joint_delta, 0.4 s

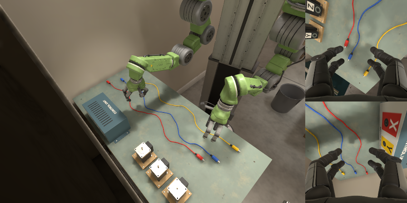R joints 11 -30 88 56 103 147 129, 435 -341 132, -4 -28 -96, 89 -45 10, 66, tips 18 -42 147, 18 40 147, -18 40 147, -18 -40 147. L joints -18 -44 69 98 130 131 162, 411 100 122, 32 -6 -95, -93 -22 -30, 66, tips 18 42 147, 18 -39 147, -18 -39 147, -18 39 147. Torso joints 746. Base. Camera 844 163 814, -48 -44 -76, -60 79 -8

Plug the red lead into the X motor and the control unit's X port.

R621518422566574353412494t500504500i500499500m500499500r500502500 L503526414552581370525495t500497500i500501500m500501500r500499500 B500500500
